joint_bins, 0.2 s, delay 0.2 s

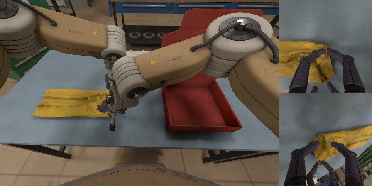R joints 102 -16 -104 94 -56 -16 110, 337 139 47, 27 41 -87, -4 91 41, 31, tips 0 -24 146, 0 23 147. L joints 112 -4 -124 80 -67 13 -99, 463 125 38, 17 17 -97, 0 -99 -17, 2, tips 0 10 145, 0 -8 145. Torso joints 422. Base. Head 0 52. Camera 105 1 484, 61 0 -79, 0 -100 0

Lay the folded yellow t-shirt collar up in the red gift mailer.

120 128 133 124 122 124 122 89 128 128 128 128 128 128 128 128 128 128 128 128 128 0 128 128 128 128 128 128 128 128 128 128 128 128
